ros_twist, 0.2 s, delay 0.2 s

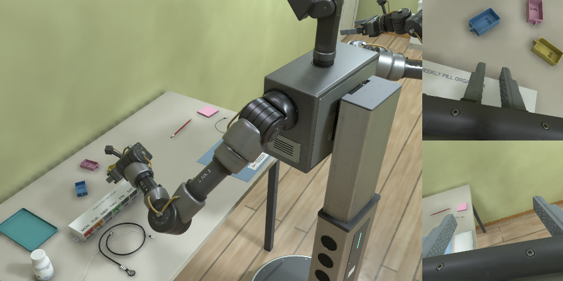R 244 -534 469, 94 3 -34, 3 -100 1, 110. L 594 460 105, 67 18 -72, 25 -97 0, 22. Base. Camera -536 1052 1136, 58 -57 -59, -72 -70 -3

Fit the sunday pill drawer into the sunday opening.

right_twist: {linear: {x: 0.000, y: 0.000, z: 0.000}, angular: {x: 0.00, y: 0.00, z: 0.00}}
right_gripper: {position: 0.110}
left_twist: {linear: {x: 0.214, y: -0.072, z: -0.018}, angular: {x: 0.03, y: -0.03, z: 0.11}}
left_gripper: {position: 0.022}
cmd_vel: {linear: {x: 0.000, y: 0.000}, angular: {z: 0.00}}
